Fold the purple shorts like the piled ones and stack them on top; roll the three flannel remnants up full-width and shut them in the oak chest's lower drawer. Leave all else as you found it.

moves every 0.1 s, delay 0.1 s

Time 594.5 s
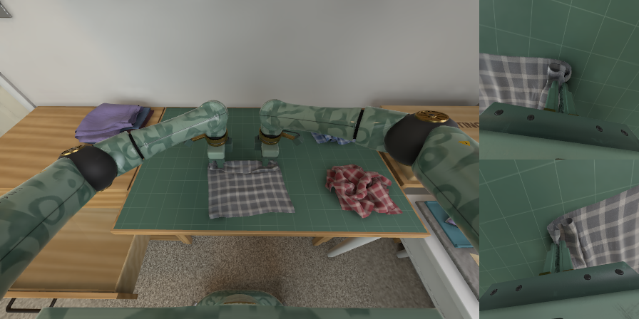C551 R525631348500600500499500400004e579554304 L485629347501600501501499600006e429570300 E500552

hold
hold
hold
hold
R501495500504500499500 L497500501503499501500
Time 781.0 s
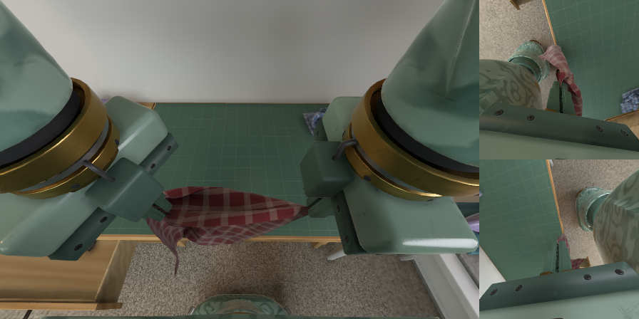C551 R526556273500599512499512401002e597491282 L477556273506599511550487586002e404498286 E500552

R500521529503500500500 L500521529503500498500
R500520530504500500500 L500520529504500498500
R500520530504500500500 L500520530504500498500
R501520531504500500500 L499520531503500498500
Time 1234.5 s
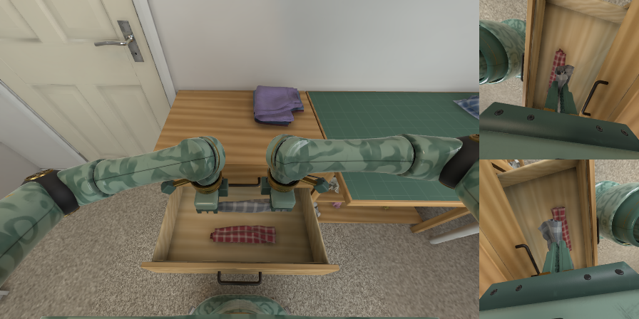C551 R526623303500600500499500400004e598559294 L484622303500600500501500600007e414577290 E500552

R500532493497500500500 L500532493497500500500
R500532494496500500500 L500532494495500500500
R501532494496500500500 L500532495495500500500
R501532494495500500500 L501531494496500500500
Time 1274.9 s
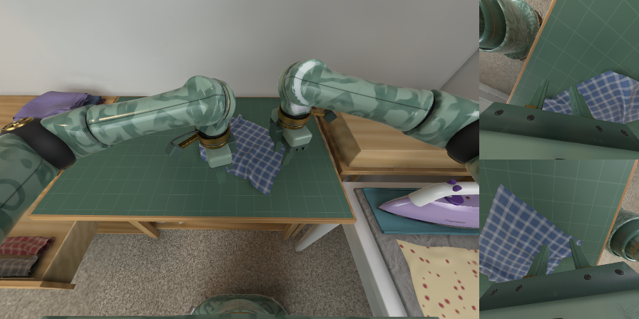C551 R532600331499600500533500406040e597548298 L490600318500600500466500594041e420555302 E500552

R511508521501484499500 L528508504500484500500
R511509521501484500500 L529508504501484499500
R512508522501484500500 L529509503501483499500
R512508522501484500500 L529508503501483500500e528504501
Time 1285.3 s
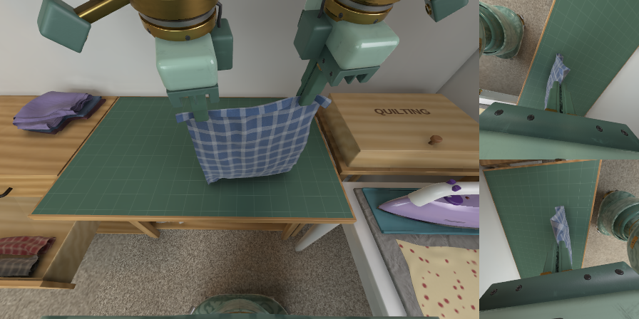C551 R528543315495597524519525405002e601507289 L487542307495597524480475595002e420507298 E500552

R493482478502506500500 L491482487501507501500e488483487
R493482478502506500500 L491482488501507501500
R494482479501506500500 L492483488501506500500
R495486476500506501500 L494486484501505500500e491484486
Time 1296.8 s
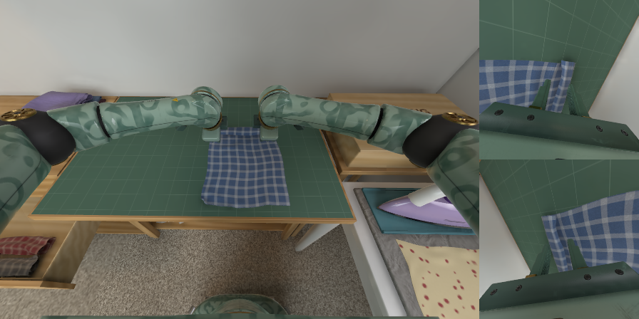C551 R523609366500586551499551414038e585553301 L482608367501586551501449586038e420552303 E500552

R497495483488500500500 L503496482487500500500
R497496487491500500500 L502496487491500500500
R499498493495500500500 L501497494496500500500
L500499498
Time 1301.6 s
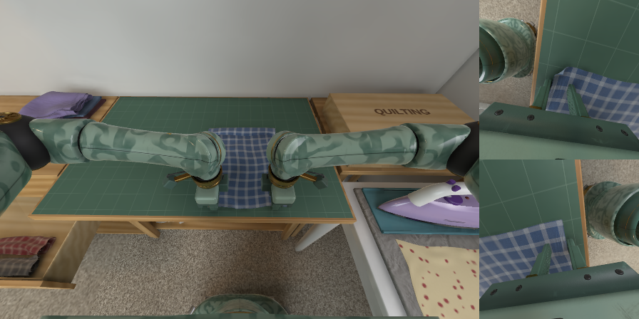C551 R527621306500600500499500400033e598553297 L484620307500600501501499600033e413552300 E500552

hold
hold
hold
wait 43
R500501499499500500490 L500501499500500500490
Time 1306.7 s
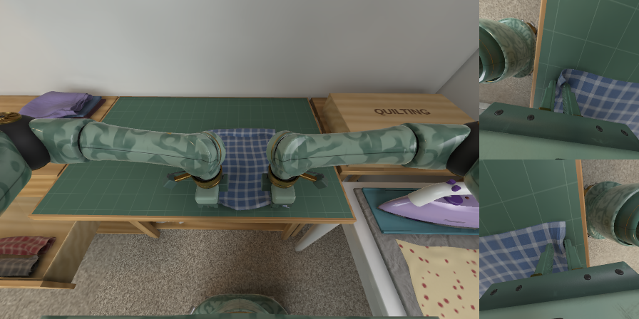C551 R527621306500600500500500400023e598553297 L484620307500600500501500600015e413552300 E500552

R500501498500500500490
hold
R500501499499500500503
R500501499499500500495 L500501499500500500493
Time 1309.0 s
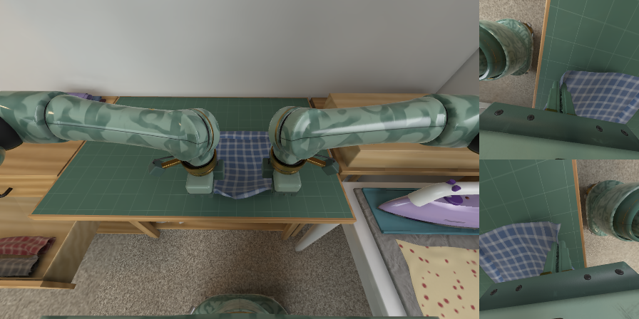C551 R525604307500600507500507400002e598541298 L483604308500600507500493600002e411540301 E500552

R500480504503500500500 L500480505504500500500
R500482507504500500500 L500482507504500500500
R500483509504500500500 L500483508504500500500
R500482508504500500500 L500483509504500500500
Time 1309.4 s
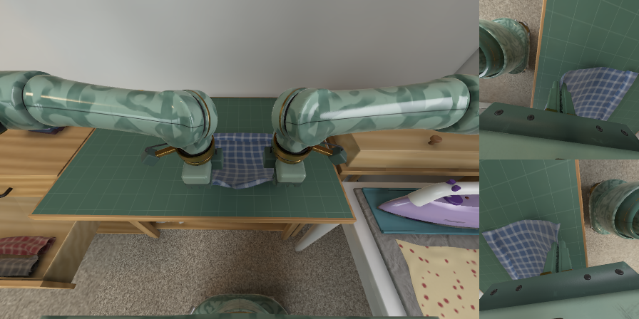C551 R525596310500599511500511401002e598534298 L483596310501599511500489599002e411533301 E500552

R500482508504500500500 L500482508504500501500
R500482509505500500500e501492499 L500482508504500501500
R500483509505500500500 L501482509505500500500
R500484507504500500500 L500484508504500500500
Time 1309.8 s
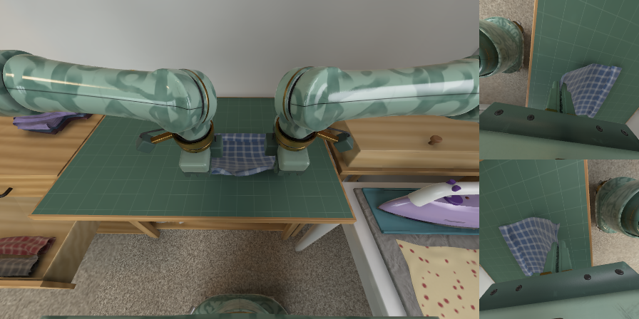C551 R525589313500599517500517401002e598530298 L483588314500599517501483599002e411528300 E500552

R500489504 L500489505503500500500
hold
hold
R500500500
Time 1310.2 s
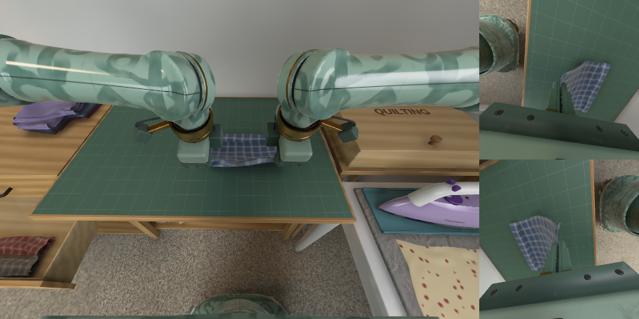C551 R525584315500598520500520402002e598527297 L483584316500598521501479598002e411525300 E500552

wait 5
B501500500
B505500500
R500500500 B510500500
B514500500
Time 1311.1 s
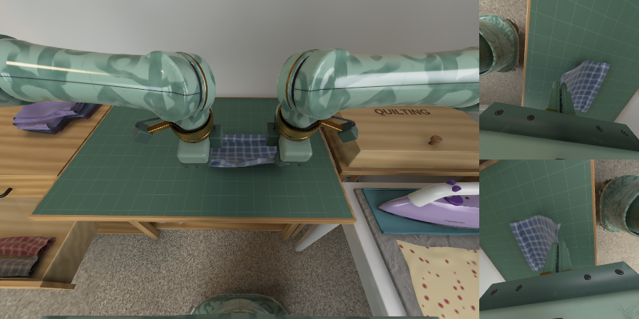C551 R525584316500598521500521402002e598528298 L483584316500598521501479598002e411525300 E500552

B518500500
B520500500
B521500501
B521500501
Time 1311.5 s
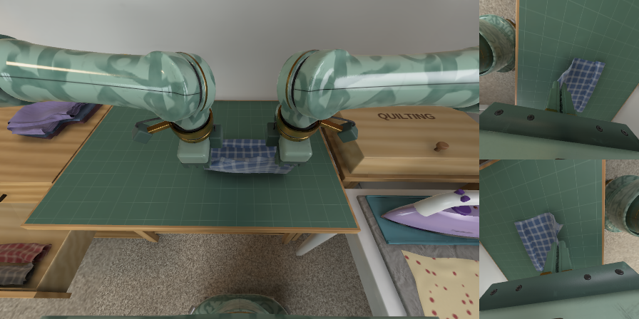C551 R525584316500598520500520402002e598528297 L483584316500598521501479598002e411525300 E500552

B520500500
B516500500
B512500500
B507500500
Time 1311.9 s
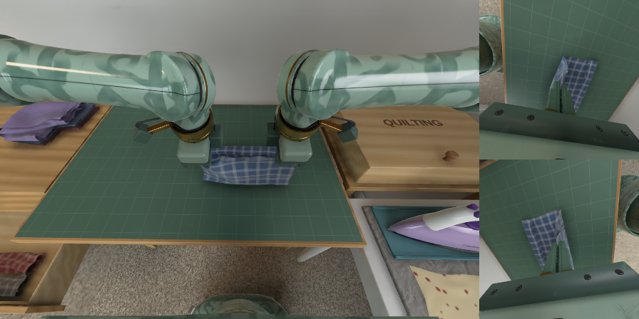C551 R525584315500598520500520402002e598527297 L483584316500598521501479598002e411525300 E500552

hold
hold
hold
hold
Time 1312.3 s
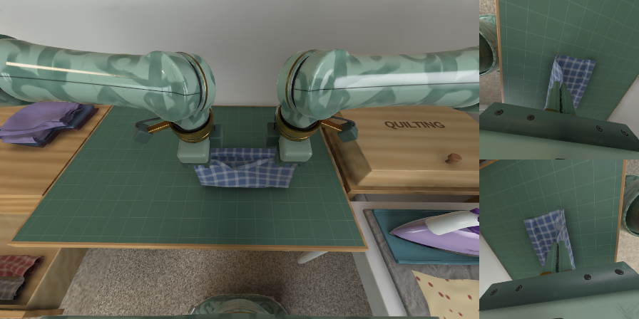C551 R525584316500598520500520402002e598528297 L483584316500598521501479598002e411525300 E500552

hold
hold
hold
hold
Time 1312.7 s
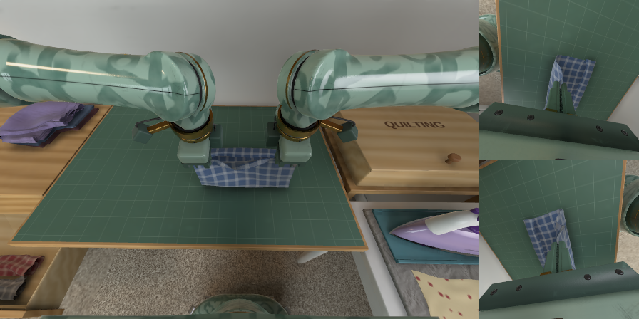C551 R525584316500598520500520402002e598528297 L483584316500598521501479598002e411525300 E500552

hold
R500493507504500500500 L499493507504500500500
R500487514507500500500 L498487514507500500500
R499484517509500500500 L498484518508500500500
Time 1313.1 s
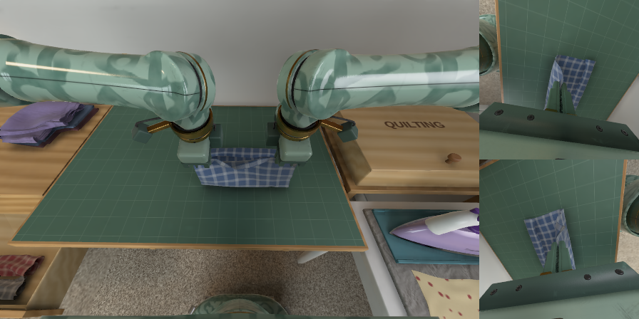C551 R525584317500597522500522403002e598527297 L483583317500597523501477597002e411525300 E500552

R499484517509500500500 L498484518509500500500
R499483518509501500500 L498484518509500500500
R500484518509501500500 L498484517509500500500
R500484518509500499500 L498484518509500500500
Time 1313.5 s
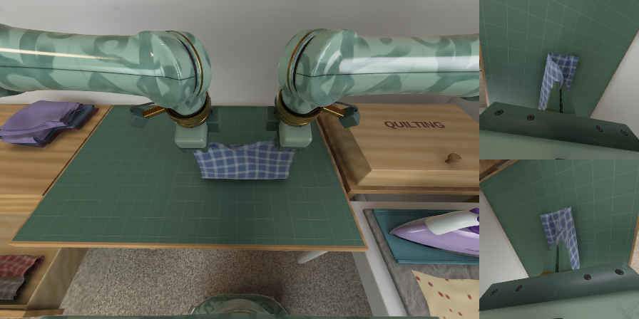C551 R525577324500594534499534406002e598524297 L482576325500594534501466594002e410522299 E500552

R500484518509500499500 L498484518509500500500
R500484518509500500500 L499485518509500500500
R500485517510500500500 L499486518510500500500
R501485517510500500500 L500486518510500500500
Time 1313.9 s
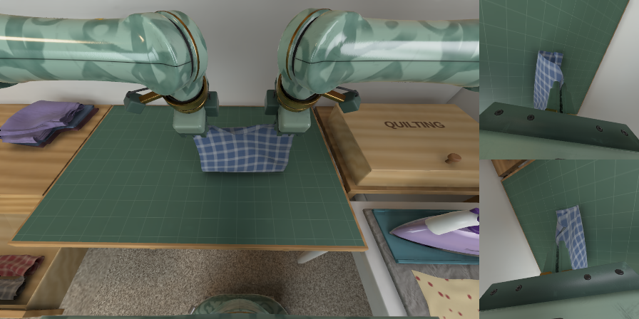C551 R525571332500589545500545411002e597522297 L482570332501589545501455589002e409520298 E500552

R501486518510500500500 L500485518510500500500
R501486518510501500500 L500485518510500500500
R501486518510501500500 L500486518510500501500
R500485518510500500500 L500486517510500501500
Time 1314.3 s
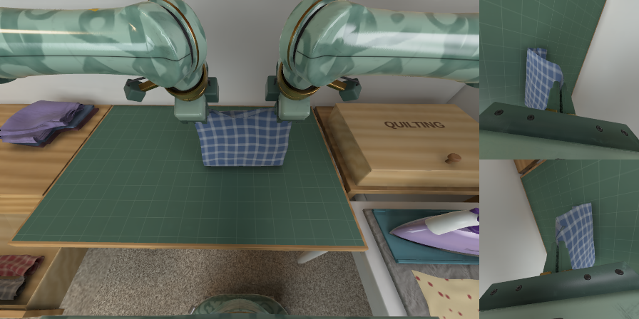C551 R525565340500582557499557418002e597522297 L482564340501582557500443582002e409520298 E500552

R500486516509500500500 L500486516510500500500
R500491510506500500500 L500491510
R500496503
hold
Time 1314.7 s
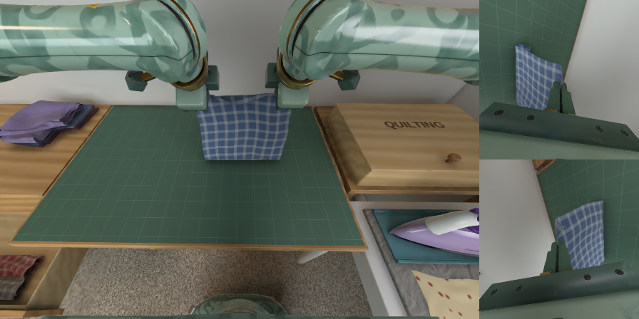C551 R525560346500575567499567425002e597522297 L482559346501575567501433575002e410520298 E500552

hold
hold
hold
hold
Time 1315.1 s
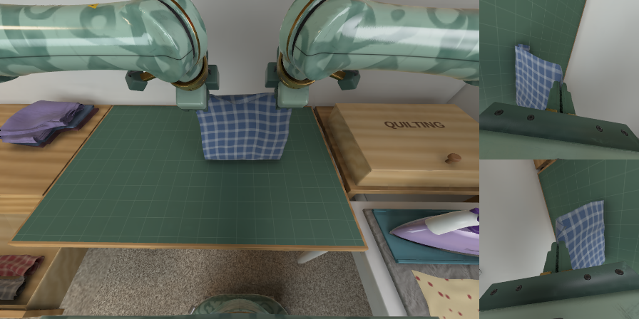C551 R525560346500574567499567426002e597522297 L482559347501575567501433575002e410520298 E500552

hold
hold
hold
hold
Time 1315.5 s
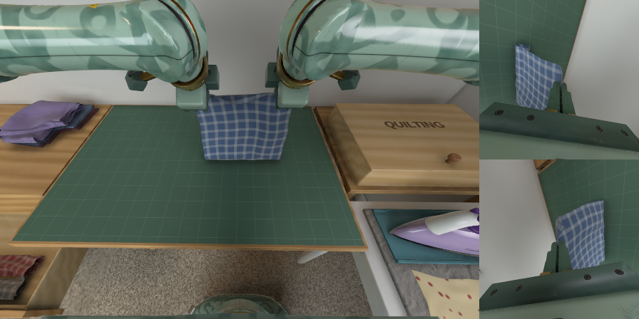C551 R525560346500574567499567426002e597522297 L482559347501575567501433575002e410520298 E500552

hold
hold
hold
hold
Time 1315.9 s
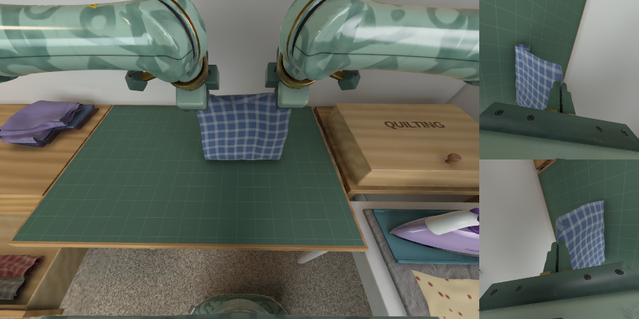C551 R525560346500574567499567426002e597522297 L482559347501575567501433575002e410520298 E500552

hold
R501497509503500499500 L500497510503500500500
R501496519505500499500 L500496519506500500500
R500496524506500500500 L500495524507500500500
R500496524507500500500 L500496524506500500500
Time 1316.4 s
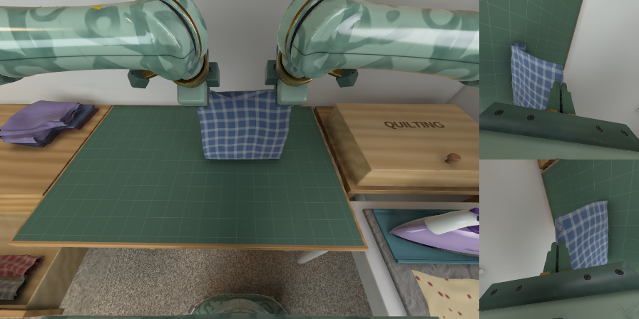C551 R525559350501572569500569428002e596523298 L482558350501572569501431572002e410521299 E500552

R501500522506500500500 L500501522505500500500
R501507520 L500507519504500500500
R501510519502500500500 L500511519
R500511519503500500500 L500511519502500500500
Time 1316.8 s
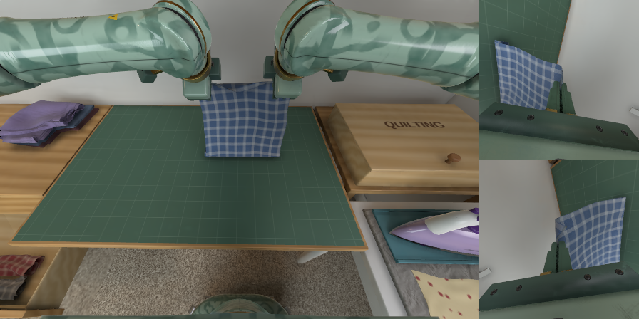C551 R525560360501568573500573432002e595527299 L482559360501568574500426568002e412525300 E500552

R500511519 L499511519503500500500
R500511519502500500500 L499511519
R500510519502500500500 L500511519502500501500
R501511519503500500500 L501511519502500501500
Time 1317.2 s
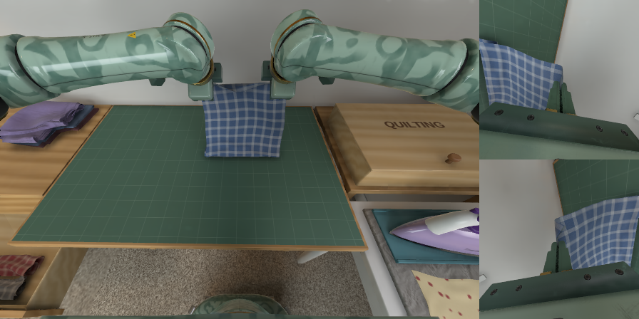C551 R525565368501566575500575434002e593532300 L482564368501566575500425566002e413530302 E500552

R501513518 L500514518502500500500
R500516517 L500516518
R500517517 L500517517
R501517518 L500517517
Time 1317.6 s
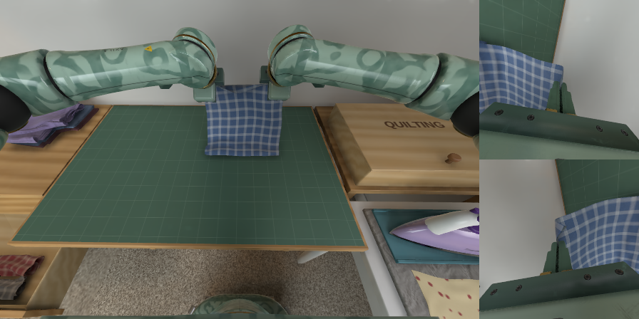C551 R525570375501565576500576435002e590536301 L482570376500565576500424565002e416535303 E500552

R501517518 L500517517
R500517518 L500517518
R500517517 L500517518
R501517517 L500517517
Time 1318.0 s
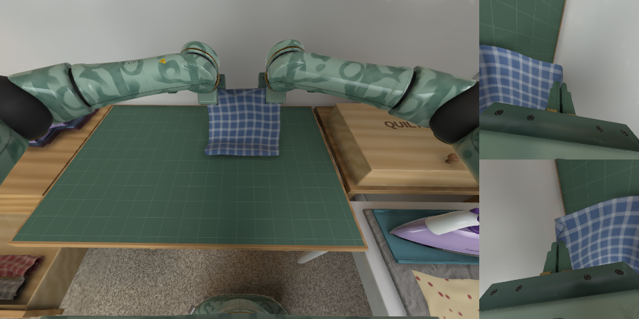C551 R525578383501565576500576435002e587541302 L482577383500565576500424565002e420539304 E500552

R501518515 L500518514
R500519512500500500500 L500518512
R500518510499500500500 L499519511499500500500
R501518511 L499519511
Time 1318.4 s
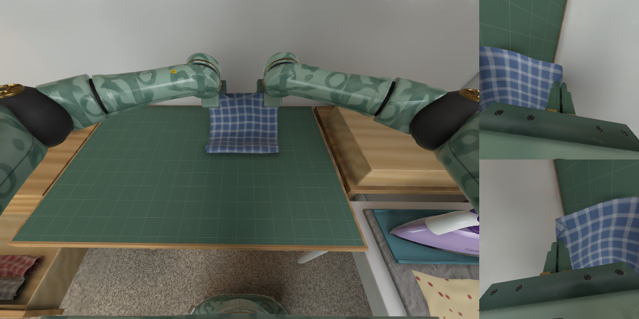C551 R525586389501565576500576435002e583545303 L482585389500565576500424565002e424544305 E500552

R501518511499500500500 L500519511
R501519511 L500519511499500500500
R500519510499500500500 L500518511
R501519510 L500518510499500501500
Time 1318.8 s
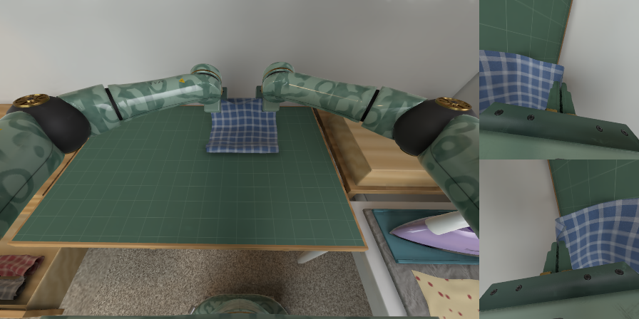C551 R525594394500566575500575434002e579549304 L482593394501566575500425566002e428548305 E500552

R500521508499501500500 L500520508499500501500
R501522507498501500500 L500523506498500500500
R500524506498500500500 L499524506
R500524505498500500500 L499523506498500500500
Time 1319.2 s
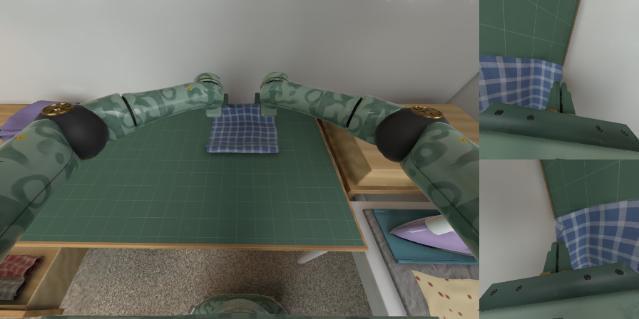C551 R525603398501568573499573432002e573553304 L482602398500568573500427568002e434552305 E500552

R501524505498500500500 L500523505
R501522505498500500500 L500522505498500500500
R501513503 L499514503
hold
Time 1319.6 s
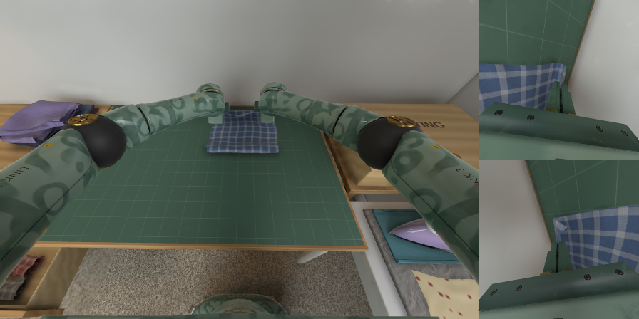C551 R526613400500570571500571430002e567557304 L482613401501570571500429570002e440557305 E500552

R500499499
hold
R500499500500500500511 L500499500500500501511
hold
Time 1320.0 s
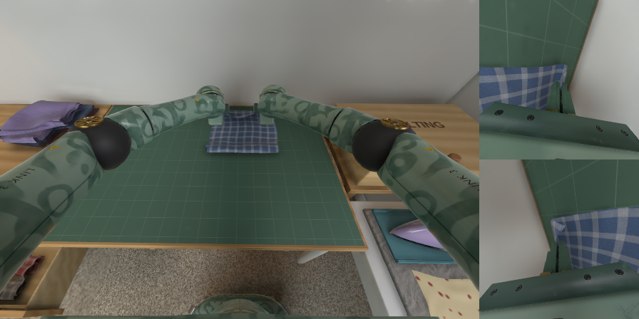C551 R525614401501571571500571429002e566558304 L482614401501571571500429571002e441557305 E500552

R500498501500500500518 L500498501500500500522
R500498502 L501498502
R499497502500500500504 L501497502500500500503
R499492501497500500500 L500493501498500500500
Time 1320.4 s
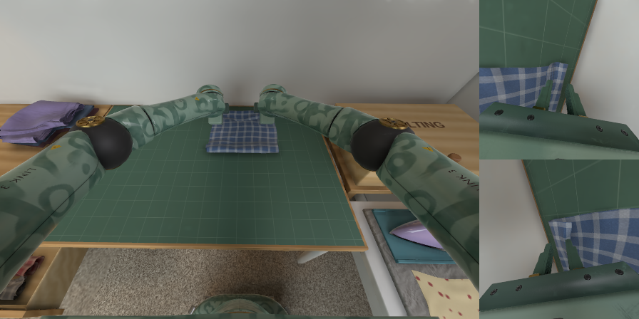C551 R526614401501571571500571429026e565558304 L482614402501571571501429571026e442557305 E500552

R500486499494500500500 L500486499494500500503
R500482498492500500500 L500481498492499500500
R500481497492500500504 L500480497492499500500
R499485488490500500500 L500485489490500500500
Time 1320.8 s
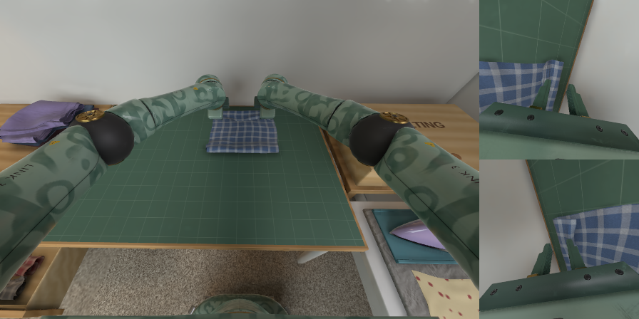C551 R526610401501576565500565424030e563555305 L482609402500576565500435576032e444554305 E500552

R499489477487500500500e511487502 L500489477487500500500e490487502
R500490470486500500500 L501492470486500500500
R500491468486500500500 L500492468485500500504
R499492467485500500500 L500492467485500500500
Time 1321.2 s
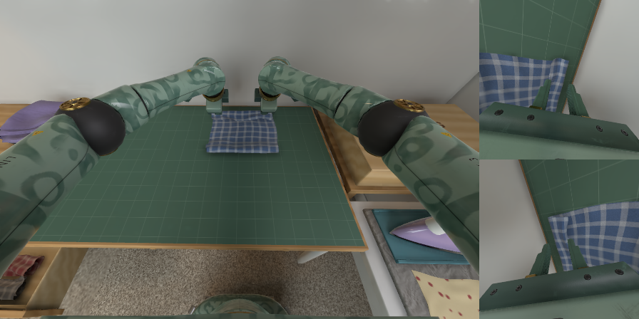C551 R525604394501585552500552415034e566549305 L482604394500585552500448585032e441549306 E500552

R499492467485500500503 L500492467485500500500
R499498467486500500500 L500498467486500501500
R500504467486500500500 L500504467486500500500
R500510466487500500500 L500509467487500500500
